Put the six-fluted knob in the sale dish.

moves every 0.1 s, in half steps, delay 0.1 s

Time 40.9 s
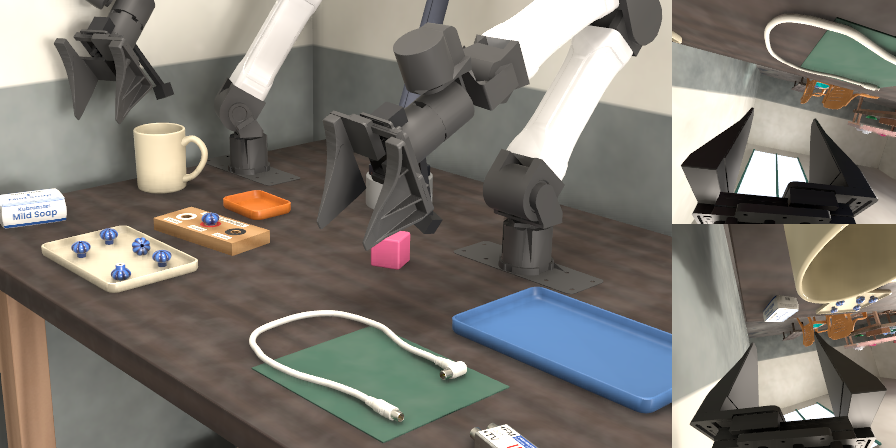C518 R411597665465566434590504457075 L503600538430545444565508425075

hold
L494498510501508498500
L482496525502522493500
L468496552503542487500
L451494583505564478500
L434492614506582474500
L430494636505592470467
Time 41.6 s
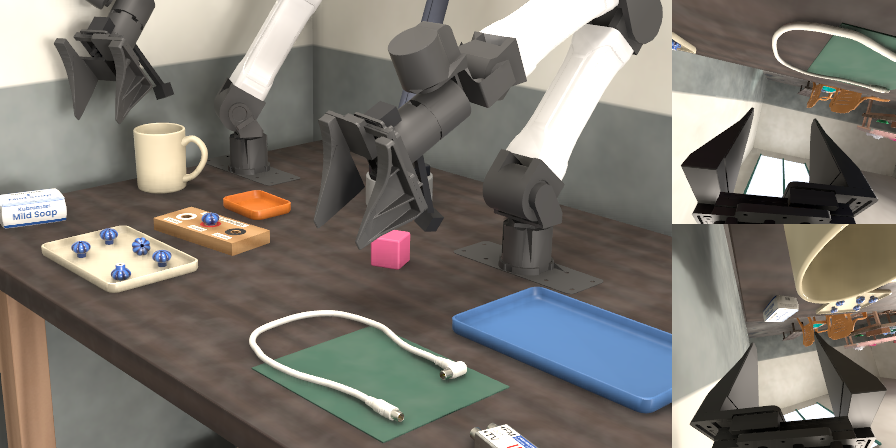C518 R411597665465566434590504457075 L499600544425549456554506416075

L433500649504594468500
L439508654502590467500
L441510649498580468500
L440508644495570472500
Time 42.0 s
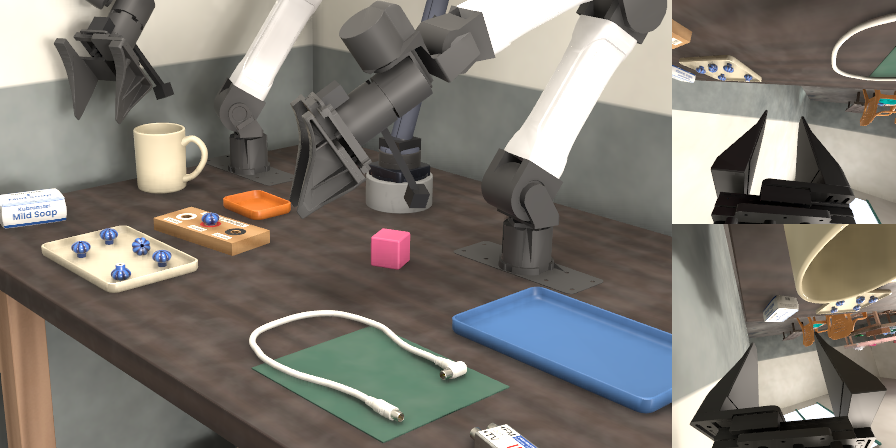C518 R411597665465566434590504457075 L487599564421560491514503401042

L433504639493560479500
L421500634491550488500
L411498628490538494500
L403500628492530500500
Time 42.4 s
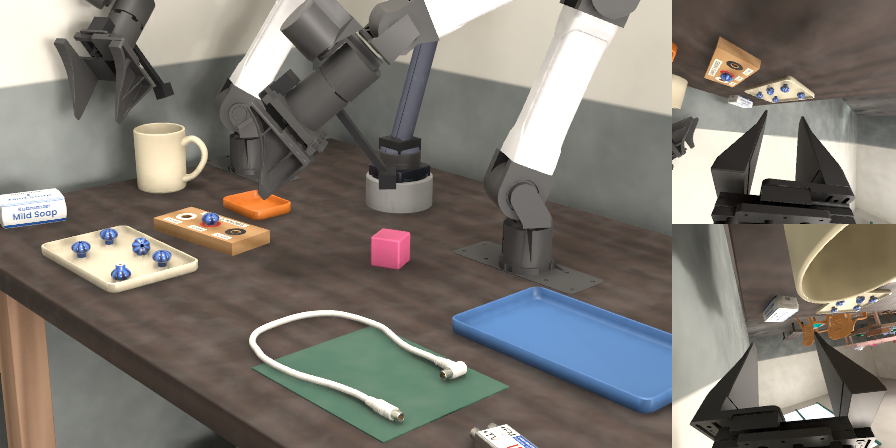C518 R411597665465566434590504457075 L477600587428568515482502402042

L401506621495520503500
L404510609498512507500
L415514588498504507500
L430518566499498504500
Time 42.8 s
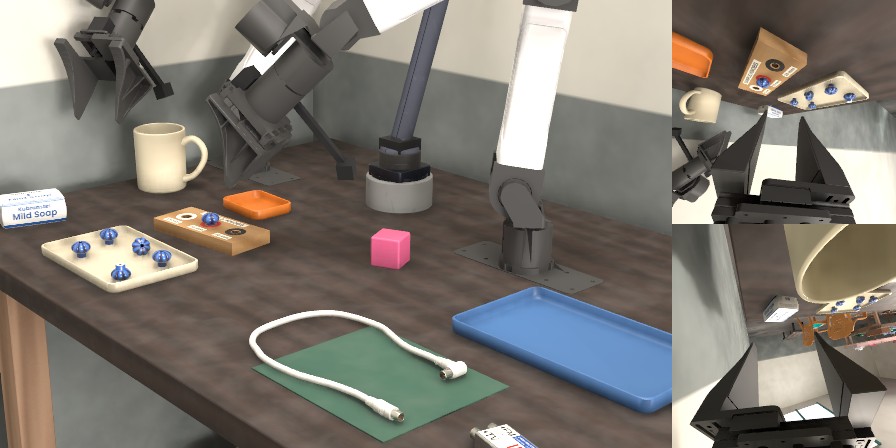C518 R411597665465566434590504457075 L466604606433570524466500406042

L445516543
L459510525
L469502514
L473494509500494506500
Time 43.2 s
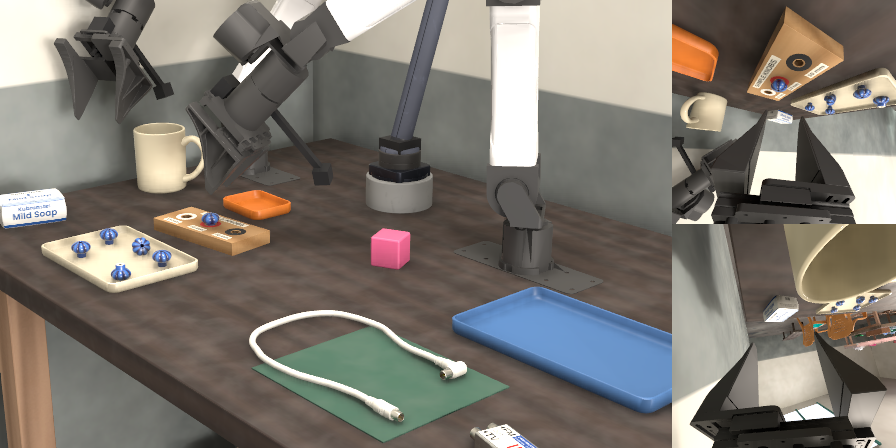C518 R411597665465566434590504457075 L461608612434571524466500406042

hold
hold
L479492507
hold
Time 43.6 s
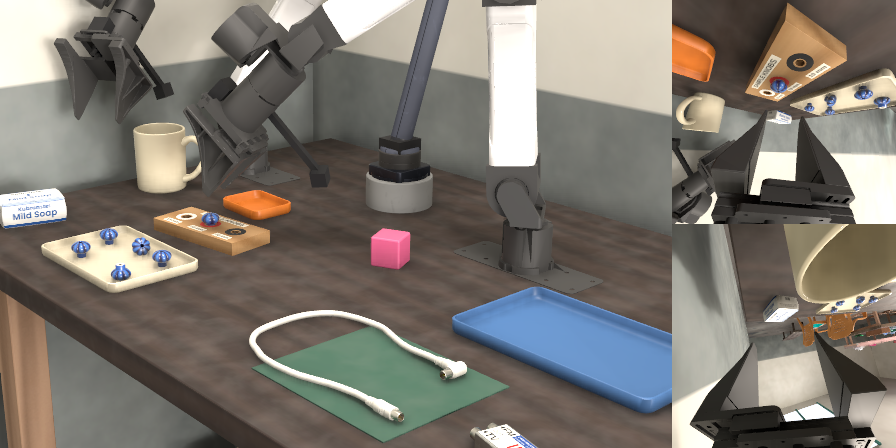C518 R411597665465566434590504457075 L460608612434571523467499406042

hold
L472502518504496507500
L465516525506496509500
L465540532508496506500
L473562532508496500500
L486574526509496494500
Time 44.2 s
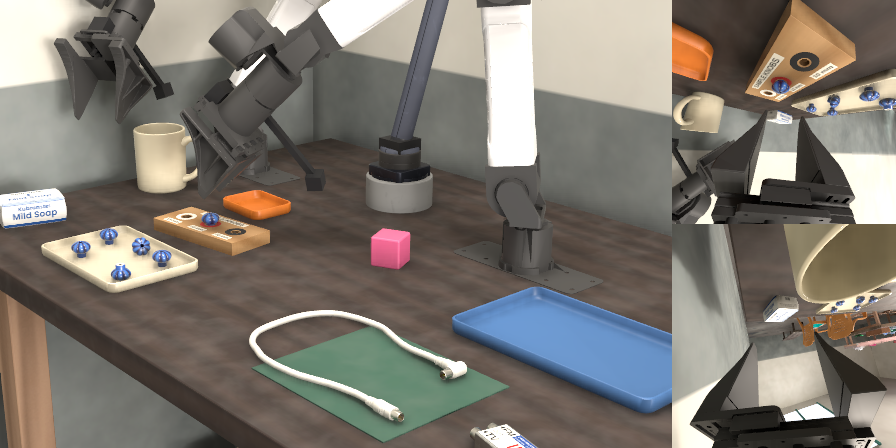C518 R411597665465566434590504457075 L458611615433570524467501406042

L499576521510498489500
L508568516507500488500
L512552515508500490500
hold
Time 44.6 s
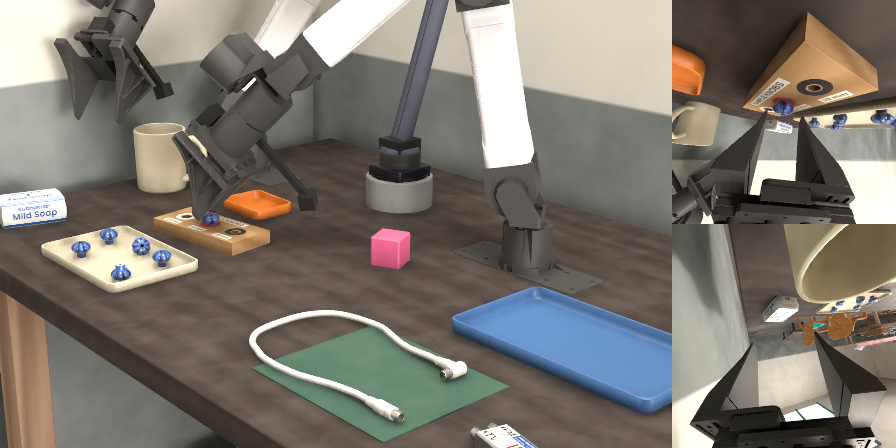C518 R411597665465566434590504457075 L457620617435572525468504405042

hold
hold
hold
hold
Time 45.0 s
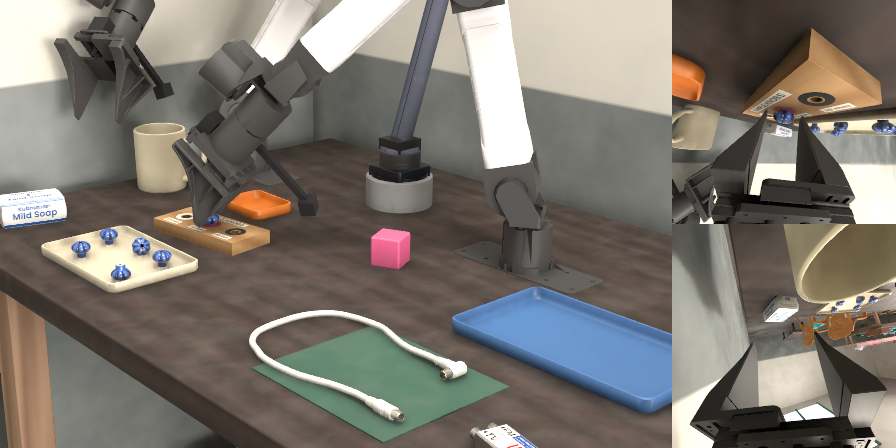C518 R411597665465566434590504457075 L456620617435572525468505405042

L511524510505502495460
L511524510505502495460
L511524510505502495467
hold
hold
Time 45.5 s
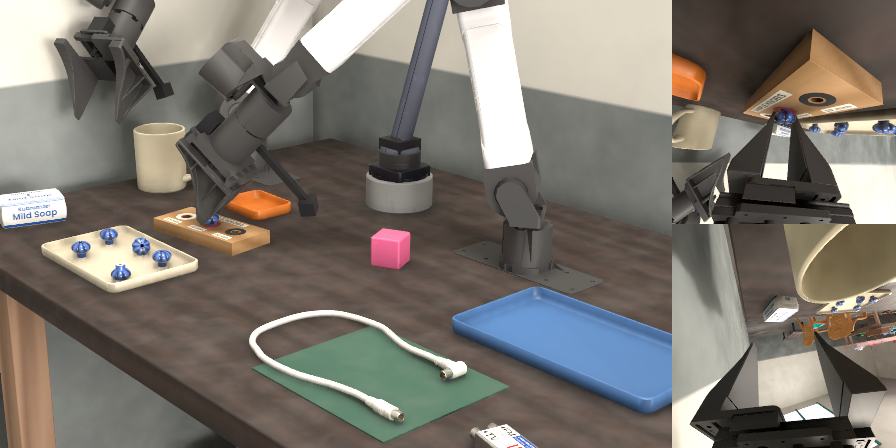C518 R411597665465566434590504457075 L456620617435571526468505405023

hold
L505494511505502497500
L501466512506502500500
L503436518504502501500
L509408527504504501500
L521392548503506503500
L534392574503508505500
L547422602501508506500
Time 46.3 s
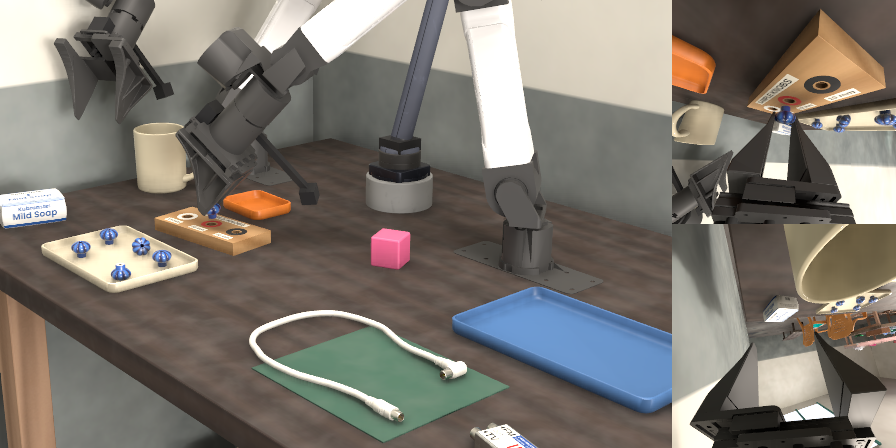C518 R411597665465566434590504457075 L457612620436571527466505406023

L555462616501506504500
L554506614498504500500
L549530601498502499500
L539550572497498497500
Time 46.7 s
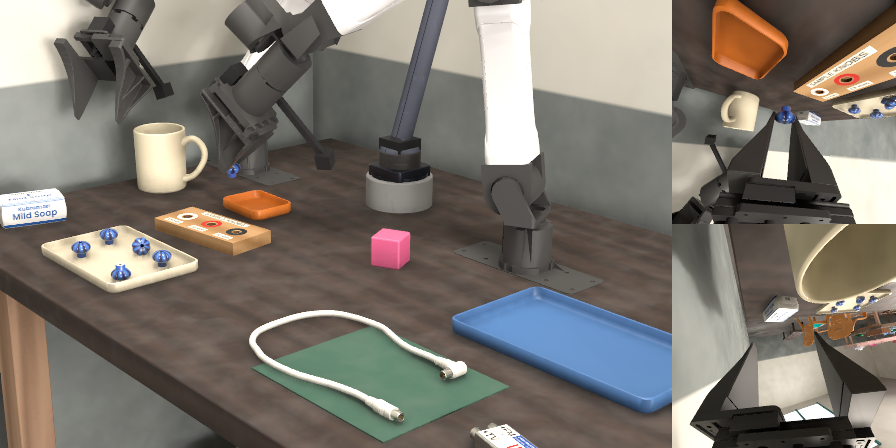C518 R411597665465566434590504457075 L465606639437569534457505410023

L529566548496496493500
L523570525494494491500
L517560510
L509538504
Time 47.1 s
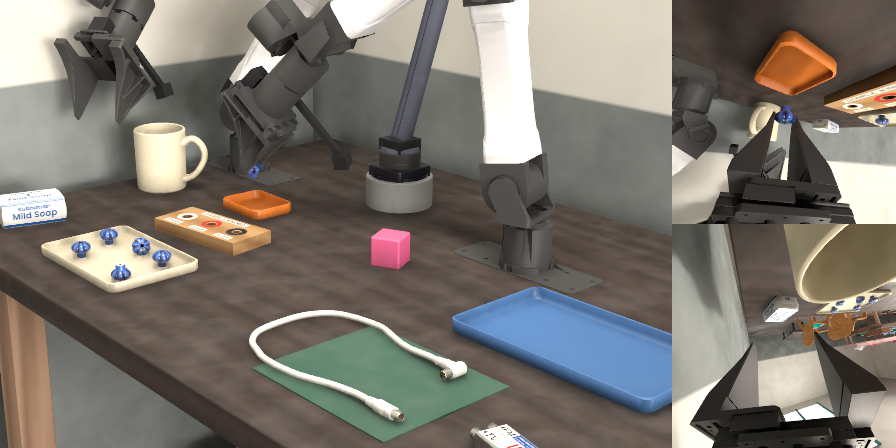C518 R411597665465566434590504457075 L471612647440572534456505411023

hold
hold
L500518502
hold
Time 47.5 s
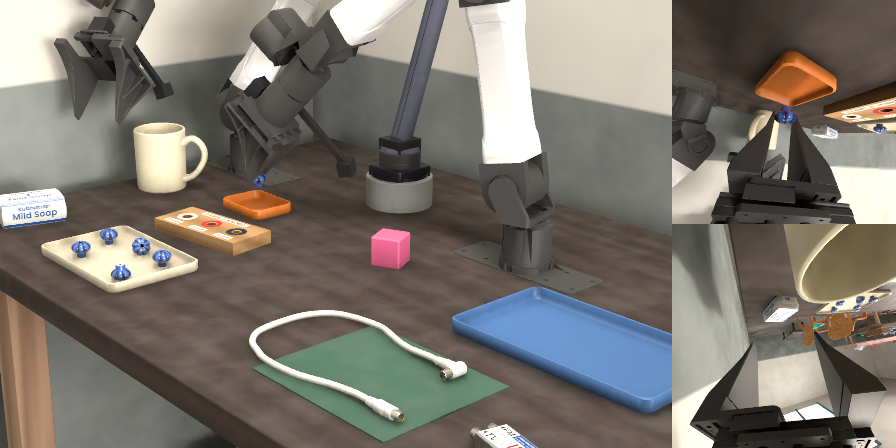C518 R411597665465566434590504457075 L471614647439572533457505410023

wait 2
L492530502500500502500
L483540504503502503500
L484556502502504501500
L493566496500506498500
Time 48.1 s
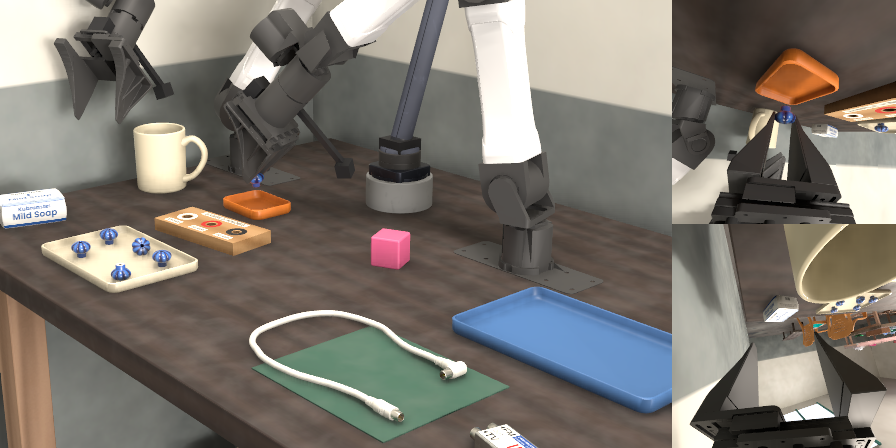C518 R411597665465566434590504457075 L470615648438571534457505410023

L500564494499506496500
L504554491497506497500
L503540495499504496500
L501530498
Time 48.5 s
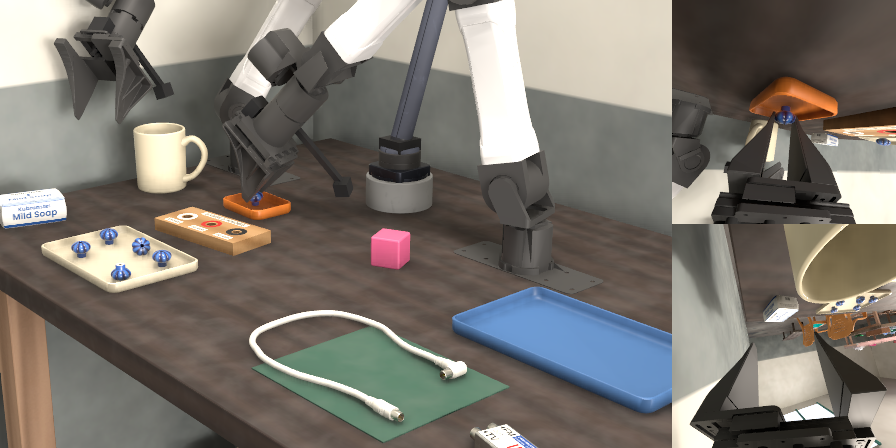C518 R411597665465566434590504457075 L470622647439572534456505410023

L503530495499504496500
hold
hold
hold
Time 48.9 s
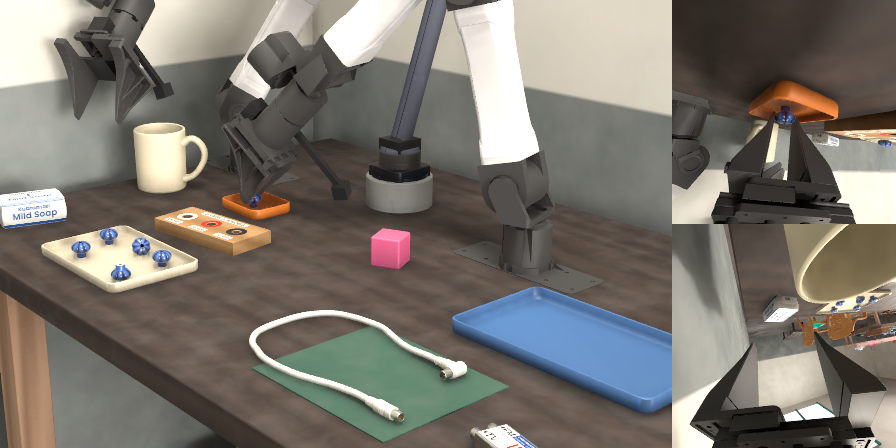C518 R411597665465566434590504457075 L469622648439571535456505411023

L505530495
L503530495499504496500
hold
hold
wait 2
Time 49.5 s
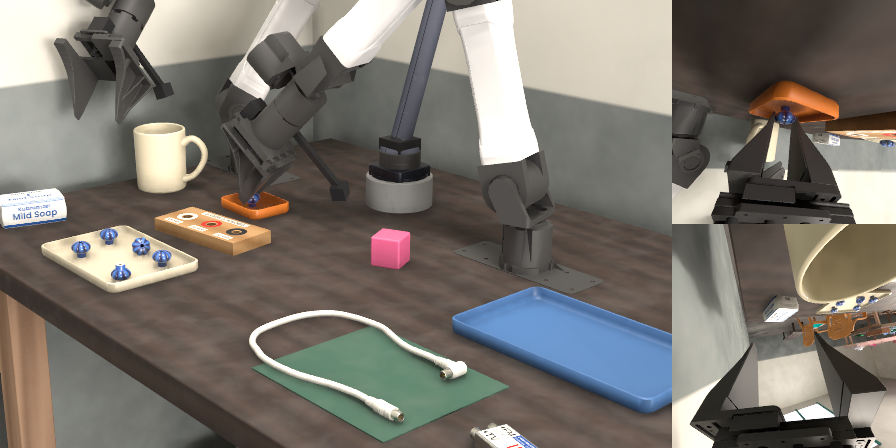C518 R411597665465566434590504457075 L468622648438570535455506411023

L506532492
L508536492497502495519
hold
hold
hold
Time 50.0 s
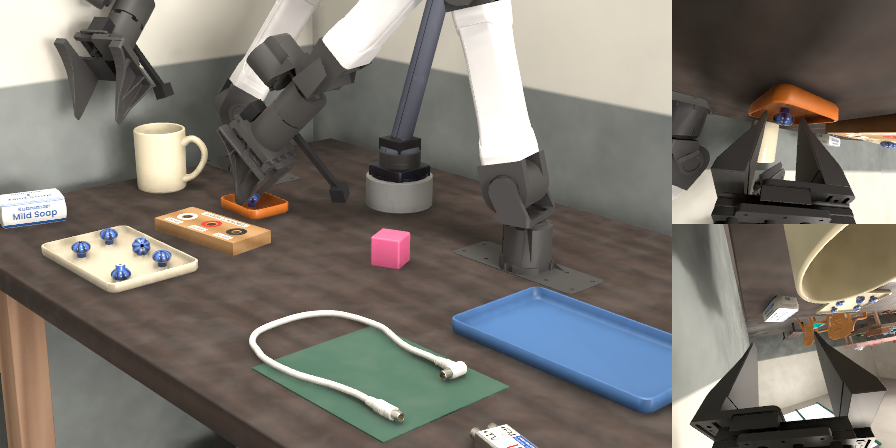C518 R411597665465566434590504457075 L469623648439571535455506411042

L503518495
L500486498500502500500
L498446500502502501500
L504404499503502503500
L512366497503502503533
L519346495
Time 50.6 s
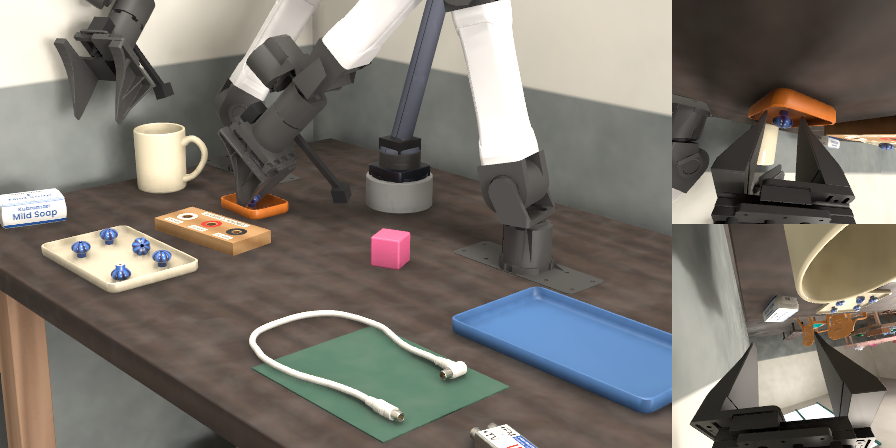C518 R411597665465566434590504457075 L470620647440572534456505411044

L529356491503502505500
L539398484
L544444480496500493500
L539478484493500489500
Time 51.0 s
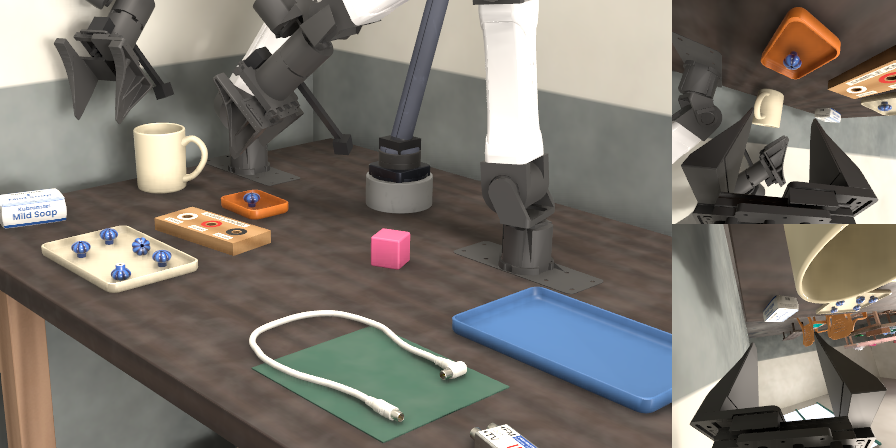C518 R411597665465566434590504457075 L471600646435567537455506411075

L529488491
L518484497
hold
hold
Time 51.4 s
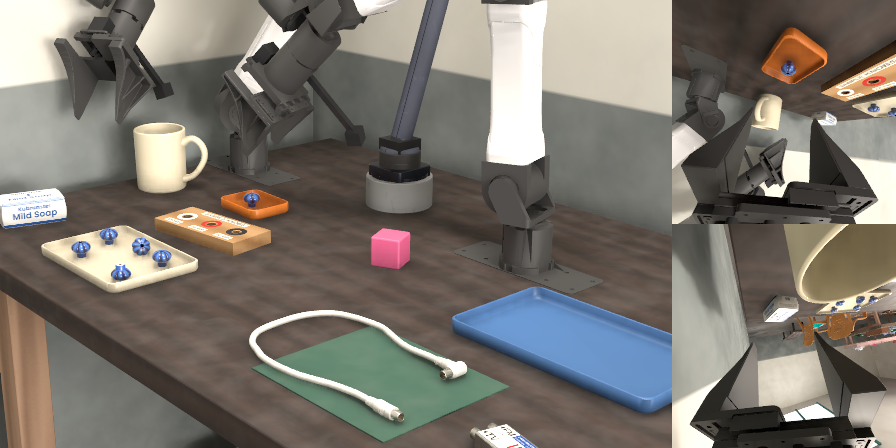C518 R411597665465566434590504457075 L475601644440572535455505411075

hold
hold
hold
hold
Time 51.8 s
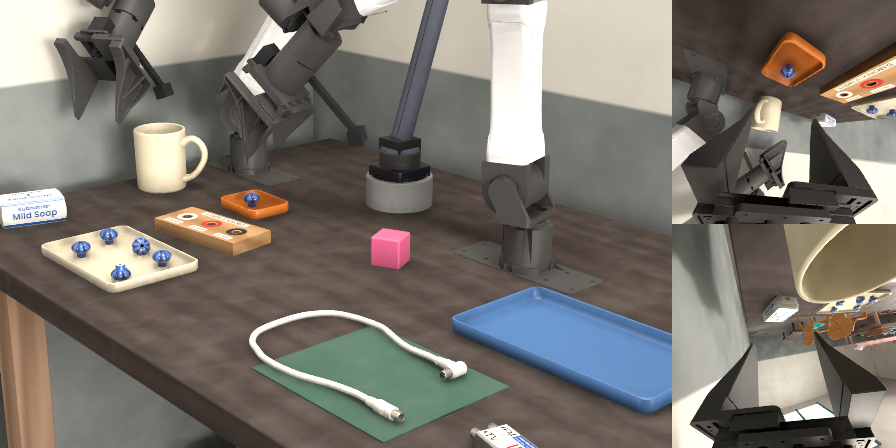C518 R411597665465566434590504457075 L475601644440572535455505411075

hold
hold
hold
hold
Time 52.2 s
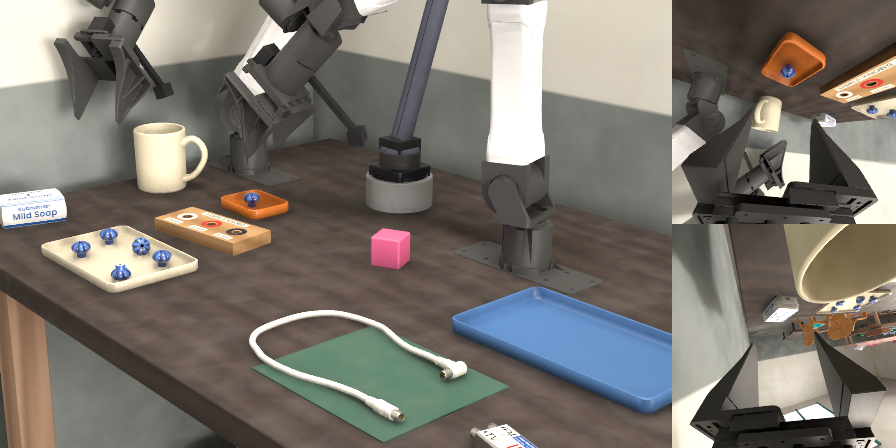C518 R411597665465566434590504457075 L475601644440572535455505411075

done
